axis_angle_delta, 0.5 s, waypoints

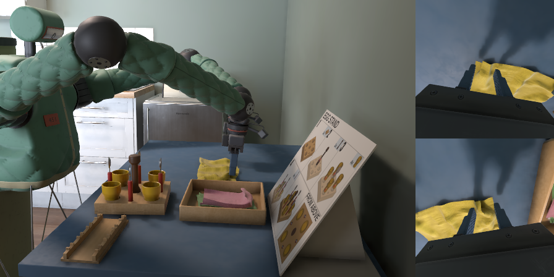R 810 -44 40, -9 -1 -100, 16 -99 0, 41. L 776 169 40, -9 -1 -100, 23 -97 -1, 41. Base. Camera 994 -1276 419, -21 95 -22, 98 22 2

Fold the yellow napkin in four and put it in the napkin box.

right position: -0.2 0.8 1.6; rotation: -0.12 0.64 0.76 3.1
left position: -1.4 -0.3 1.1; rotation: 0.12 -0.99 -0.07 3.9
base: 0.0 0.0 0.0
